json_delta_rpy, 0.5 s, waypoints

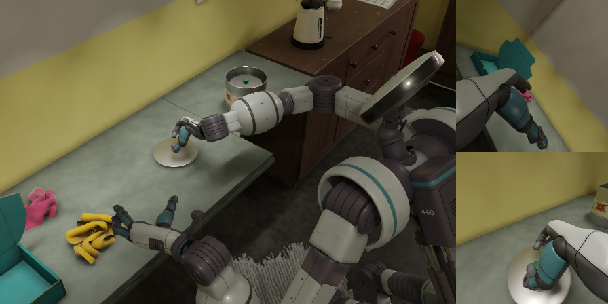R 872 290 52, 38 51 -78, 82 -57 3, 23, tips 24 28 133, 25 89 135, 9 54 92. L 412 648 313, 88 -43 -20, -43 -90 6, 119, tips 21 13 152, 30 -130 154, 6 -130 154. Base. Camera -382 1009 1205, 60 -47 -64, -62 -79 0

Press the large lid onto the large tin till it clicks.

{"right": {"position": {"x": -0.1, "y": -1.8, "z": -30.7}, "rotation": {"roll": 0.0, "pitch": 0.3, "yaw": -0.6}, "grip": 0.15, "thumb": {"thumb_x": 0.1, "thumb_y": 3.0, "thumb_z": 0.0}, "index": {"index_x": 0.1, "index_y": -2.7, "index_z": 0.0}, "middle": {"middle_x": 0.0, "middle_y": 0.0, "middle_z": 1.0}}, "left": {"position": {"x": 0.2, "y": 0.0, "z": -0.2}}, "base": {"forward": 0.6, "left": -0.1, "turn_left": 0.0}}
